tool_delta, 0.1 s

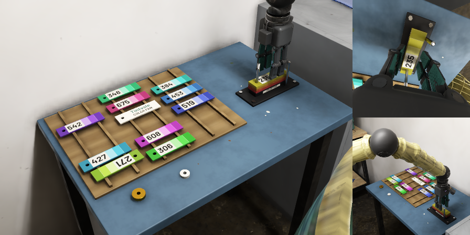R 254 642 992, 0 100 -1, 55 0 -84, 40. Base. Camera 1500, -2 64 77, 100 3 0

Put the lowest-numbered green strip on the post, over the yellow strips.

R496501459500500499500 B500500500
